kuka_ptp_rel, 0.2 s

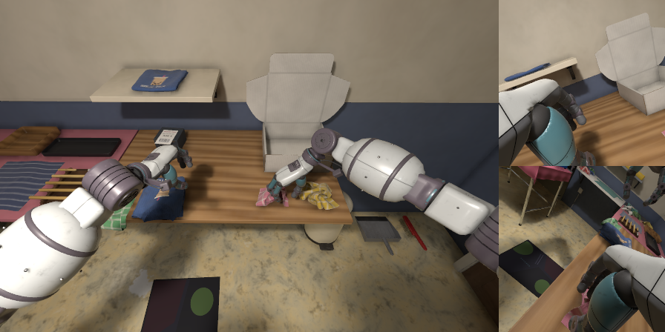R joints 71 40 -66 82 97 -68 -70, 702 -138 852, 5 0 -100, -17 99 -1, 41, tips 21 27 153, 29 89 155, 6 89 155. L joints 31 46 -22 127 23 -60 50, 661 201 1006, 35 -26 -90, -93 -1 -36, 50, tips 21 -23 153, 30 -93 155, 6 -93 155. Torso joints 524. Base. Head 0 43. Camera 165 0 1504, 73 0 -68, 0 -100 0

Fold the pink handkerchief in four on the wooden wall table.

R: PTP_REL {A1 0.31, A2 -1.00, A3 -0.36, A4 -1.45, A5 0.19, A6 -1.87, A7 -3.91}
R: GRIP(38.5)
R: SET_thumb({thumb_x 0.0, thumb_y -0.9, thumb_z 0.0})
R: SET_index({index_x 0.0, index_y 1.0, index_z 0.0})
R: SET_middle({middle_x 0.0, middle_y 1.0, middle_z 0.0})
L: GRIP(49.8)
